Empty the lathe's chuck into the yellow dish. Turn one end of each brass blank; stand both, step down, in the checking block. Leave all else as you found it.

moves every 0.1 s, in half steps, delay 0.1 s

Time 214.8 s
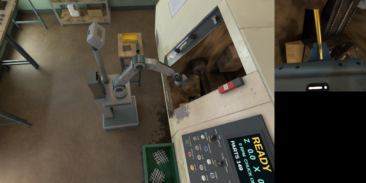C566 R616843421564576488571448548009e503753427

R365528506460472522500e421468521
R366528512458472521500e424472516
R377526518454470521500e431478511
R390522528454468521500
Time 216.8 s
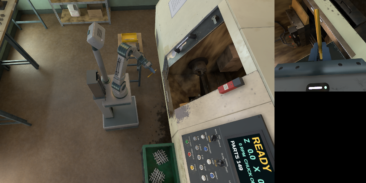C566 R546851466572548450468587538009e479750452

R461500573453464502500
R461500573453464502500
R461498573453464500500
R461500575454462498500
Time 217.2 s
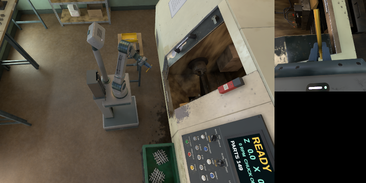C566 R538851481584533457462593498009e478755464

R463500577454462496500e476528557
R465500577454462494500
R465498575456462495500
R465500575456462495500
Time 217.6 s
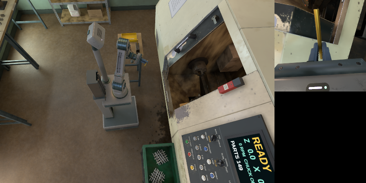C566 R531851495594519471470588463009e474760473

R465500575455462492500
R465500577455460490500
R465500575457460491500
R465502575457460491500
